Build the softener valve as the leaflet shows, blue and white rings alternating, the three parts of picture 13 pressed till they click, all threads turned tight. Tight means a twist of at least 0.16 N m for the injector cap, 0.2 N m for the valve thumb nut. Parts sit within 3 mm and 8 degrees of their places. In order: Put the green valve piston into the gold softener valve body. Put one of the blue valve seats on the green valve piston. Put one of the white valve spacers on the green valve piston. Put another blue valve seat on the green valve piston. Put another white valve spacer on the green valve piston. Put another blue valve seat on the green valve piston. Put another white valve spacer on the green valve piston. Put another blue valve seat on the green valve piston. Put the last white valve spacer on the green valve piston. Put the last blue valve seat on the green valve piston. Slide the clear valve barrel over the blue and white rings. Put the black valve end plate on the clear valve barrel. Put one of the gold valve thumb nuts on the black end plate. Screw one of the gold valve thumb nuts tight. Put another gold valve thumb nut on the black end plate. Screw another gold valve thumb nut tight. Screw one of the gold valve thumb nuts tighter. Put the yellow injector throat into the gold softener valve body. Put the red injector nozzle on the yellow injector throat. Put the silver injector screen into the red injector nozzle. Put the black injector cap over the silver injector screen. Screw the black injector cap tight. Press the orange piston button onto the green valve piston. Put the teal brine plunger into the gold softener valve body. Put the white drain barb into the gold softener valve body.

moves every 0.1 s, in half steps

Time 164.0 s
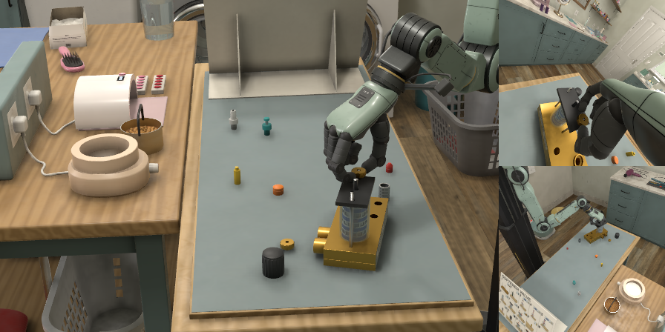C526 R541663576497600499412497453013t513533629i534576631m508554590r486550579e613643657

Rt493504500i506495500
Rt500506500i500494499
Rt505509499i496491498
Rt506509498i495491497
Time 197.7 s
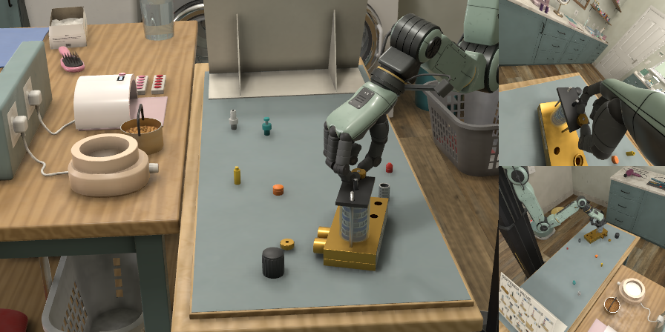C526 R541663576497600499412497453005t511537629i533570630m508554590r486550579e613643657

Rt508505497i495496497
Rt509505497i495496497
Rt509505497i495496497
Rt509505497i496494497
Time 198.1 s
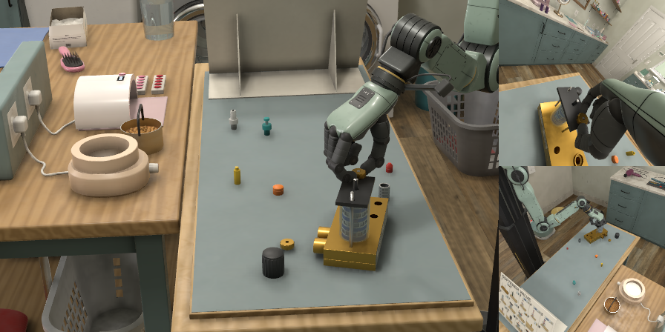C526 R541663576497600499412497453008t518536630i527573631m508554590r486550579e613643657

Ri497493497
Rt503498499i497500499
Rt501497499i499502500
Rt501497499i500504500
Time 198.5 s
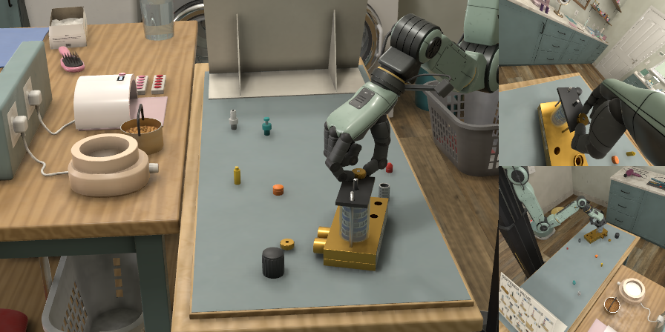C526 R541663576497600499412497453013t521533629i524575631m508554590r486550579e613643657

Rt499498500i502503500
Rt495499500i506501500
Rt489501500i510498500
Rt488503500i511496500
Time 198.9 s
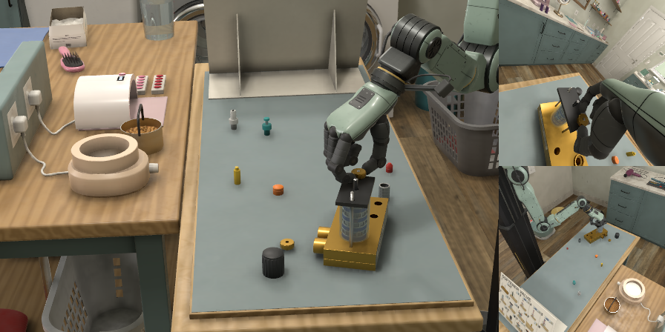C526 R541663576497600500412497453014t513532629i532576631m508554590r487550579e613643657

Rt492504499i507495499
Rt498506499i501494499
Rt504508499i497492498
Rt506509498i495491497
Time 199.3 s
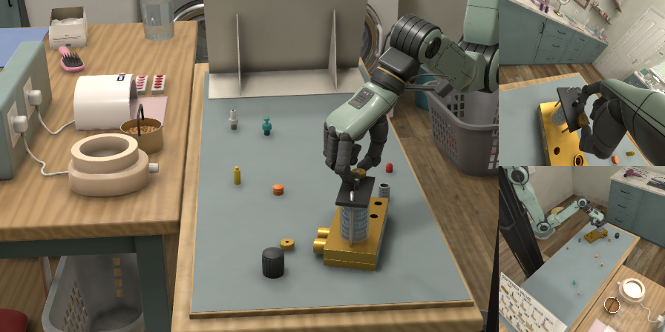C526 R541663576497600500412497453005t510537629i535569630m508554590r486550579e613643657

Rt506507499i496494498
Rt506506499
Rt507505498i496496497
Rt508505497i496496497
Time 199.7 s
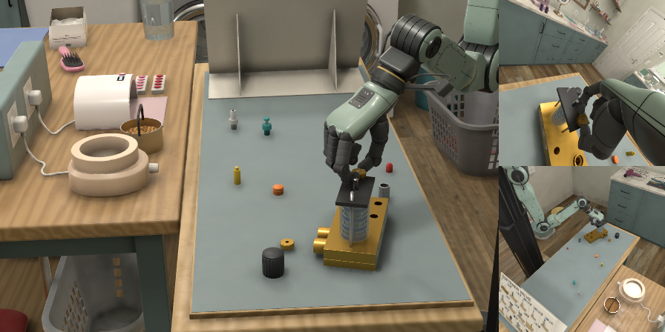C526 R541663576497600499412497453006t512537629i533570631m508554590r487550579e613643657

Rt509505497i495496497
Rt509505497i495496497
Rt509505497i495495497
Rt508505497i496494497
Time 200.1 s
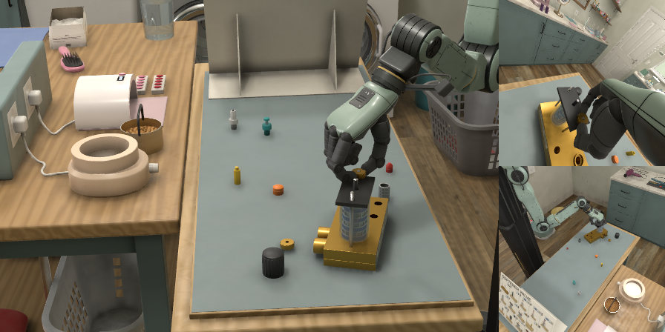C526 R541663576497600499412497453009t519536630i526574631m508554590r486550579e613643657

hold
Rt502498499i498501499
Rt501496499i500504500
Rt500496499
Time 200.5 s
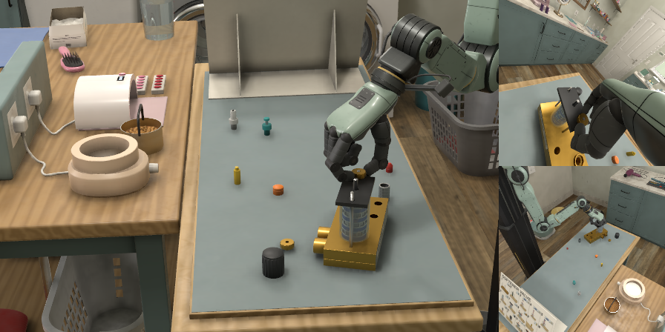C526 R541663576497600499412497453014t522532629i524577631m508554590r487550579e613643657

Rt496498500i504502500
Rt491501500i509499500
Rt487503500i511496500
Rt489503500i509496500
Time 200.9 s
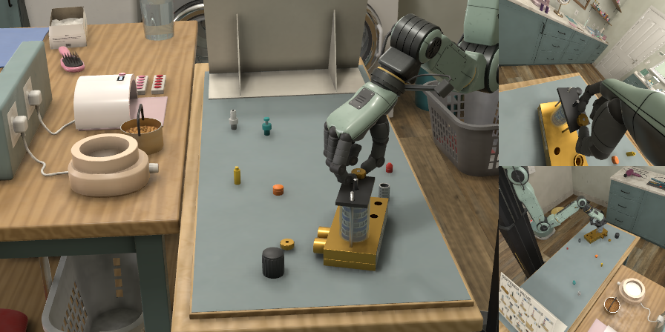C526 R541663576497600500412497453012t511533629i535575631m508554590r486550579e613643657

Rt495505499i503495499
Rt502507499i498493498
Rt506510498i495491497
Rt507507499i496493498
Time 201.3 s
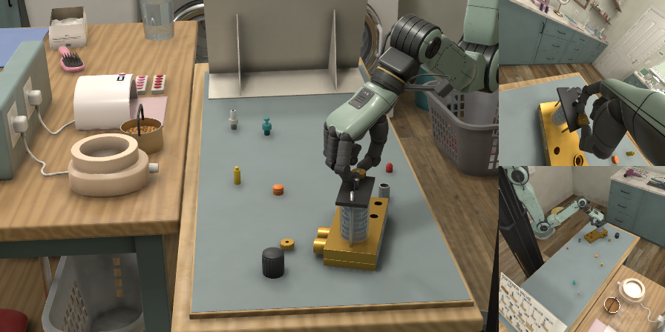C526 R541663576497600500412497453004t510538629i535569630m508554590r486550579e613643657

hold
Rt507505498i497495498
Rt507505497i495496497
Rt508505497i494496497
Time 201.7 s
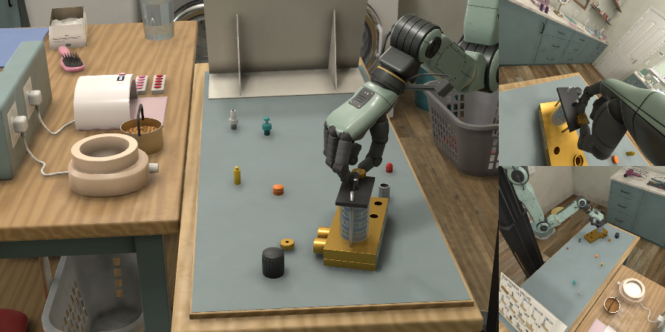C526 R541663576497600499412497453006t512537629i533570631m508554590r486550579e613643657

Rt509505497i495496497
Rt509505497i496495497
Rt508505497i496494497
Rt507505497
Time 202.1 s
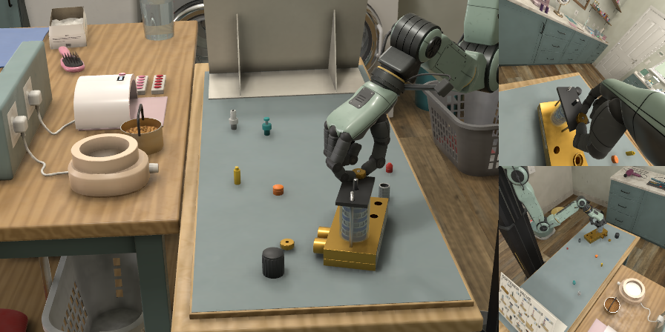C526 R541663576497600499412497453009t521536629i525574631m508554590r486550579e613643658

Rt503498499i498500499
Rt501497499i499503500
Rt500496499i500504499
Rt498498500i502503500
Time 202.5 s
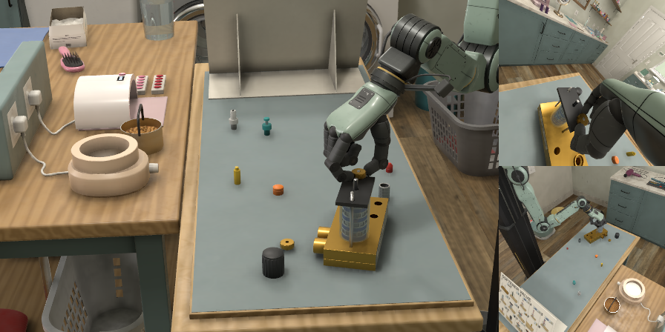C526 R541663576497600499412497453015t522532629i524577630m508554590r486550579e613643657

Rt493500500i507501500
Rt489502500i511498500
Rt488503500i511496500
Rt493504500i506495500
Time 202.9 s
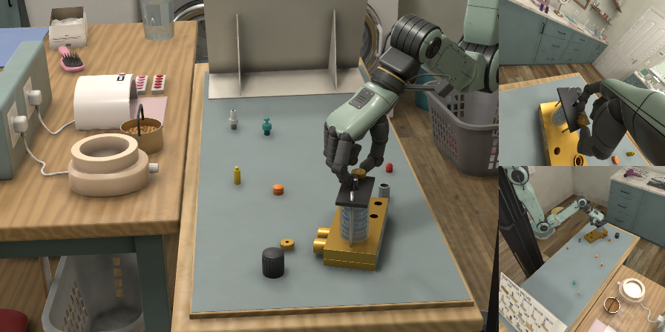C526 R541663576497600500412497453012t509534629i537575631m508554590r486550579e613643657

Rt500506499i500493499
Rt505509499i496491498
Rt506509498i495491497
Rt506506499i496495498
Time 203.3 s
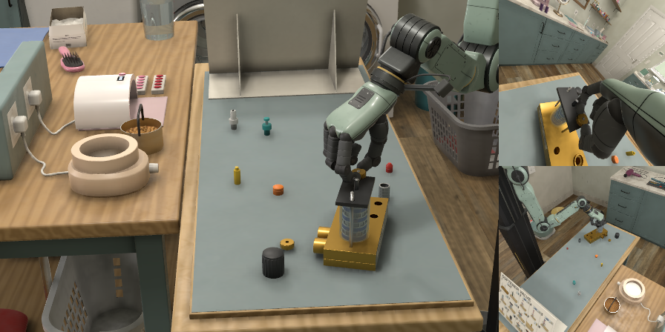C526 R541663576497600500412497453004t510538629i535569630m508554590r486550579e613643657

Rt506505498
Rt507505498i496496498
Rt508505497i496496497
Rt509505497i495496497
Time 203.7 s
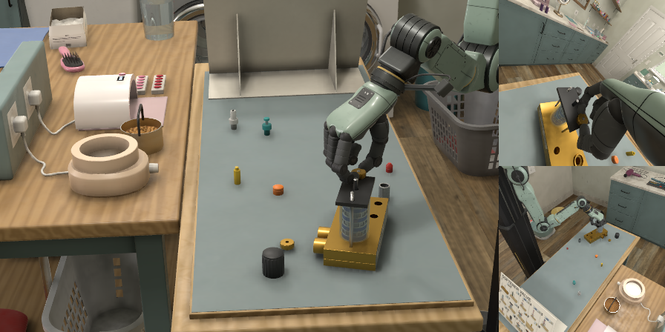C526 R541663576497600499412497453006t514537629i531571631m508554590r487550579e613643657

Rt509505497i495496497
Rt508505497i495495497
Rt507505497i496494497
Rt506505497
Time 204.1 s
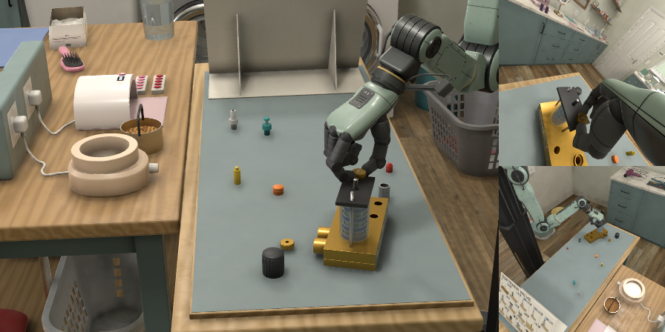C526 R541663576497600499412497453009t521536629i524574631m508554590r486550579e613643658

Rt502497499i499501499
Rt501496499i500504500
Rt499497499i501504500
Rt495499500i505502500
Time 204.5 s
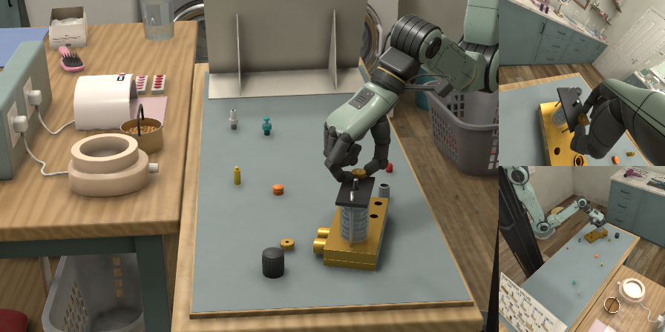C526 R541663575497600499412497453015t521532628i525578631m508554590r487550579e613643657

Rt490501500i509499500
Rt488502500i512496500
Rt491504500i509495500
Rt497505500i503494499
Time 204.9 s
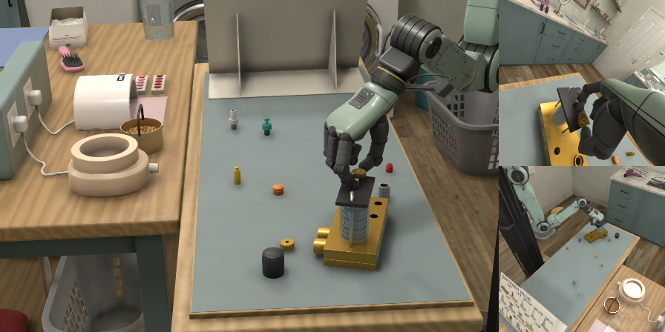C526 R541663576497600500412497453010t508535629i538573631m508554590r486550579e613643657

Rt503508499i497492498
Rt505509498i494491497
Rt506507499
Rt506506498
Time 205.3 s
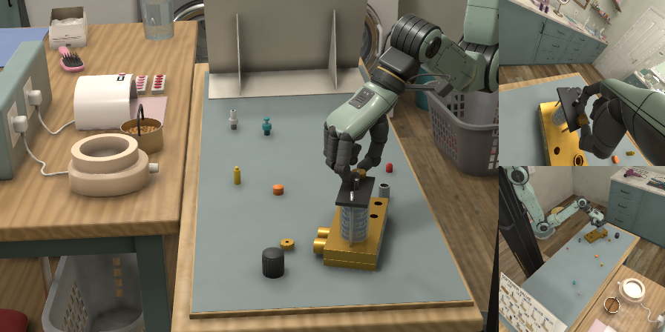C526 R541663576497600499412497453004t510538629i534569630m508554590r486550579e613643657

Rt507505498i496495498
Rt508505497i496496497
Rt509505497i495496497
R500502498t509505497i495496497
